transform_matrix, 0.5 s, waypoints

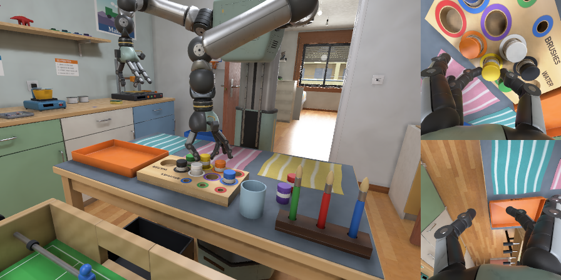R 479 -339 270, 1 1 -100, -15 99 1, 56, tips 0 -38 145, 23 99 132, 0 36 147, -23 99 132. L 546 139 66, -4 4 -100, 82 -57 -5, 28, tips 0 24 144, 23 -78 145, 0 -22 146, -23 -78 145. Base. Camera 1072 542 318, -77 -56 -29, -59 80 2
right matrix: -0.988 -0.152 0.007 0.479 -0.152 0.988 0.009 -0.339 -0.008 0.007 -1.000 0.270; gripper: 0.056; thumb: 0.000 -0.038 0.145; index: 0.023 0.099 0.132; middle: 0.000 0.036 0.147; ring: -0.023 0.099 0.132
left matrix: 0.575 0.818 -0.037 0.546 0.818 -0.574 0.036 0.139 0.009 -0.051 -0.999 0.066; gripper: 0.028; thumb: 0.000 0.024 0.144; index: 0.023 -0.078 0.145; middle: 0.000 -0.022 0.146; ring: -0.023 -0.078 0.145
base: 0.000 0.000 0.000

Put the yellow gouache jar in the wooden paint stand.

right matrix: -0.988 -0.152 0.003 0.479 -0.152 0.988 0.006 -0.339 -0.004 0.006 -1.000 0.270; index: 0.023 0.103 0.128; ring: -0.023 0.103 0.128
left matrix: 0.574 0.817 -0.043 0.546 0.819 -0.573 0.034 0.139 0.003 -0.055 -0.999 0.056; gripper: 0.014; thumb: 0.000 0.011 0.141; index: 0.023 -0.077 0.145; middle: 0.000 -0.003 0.139; ring: -0.023 -0.077 0.145
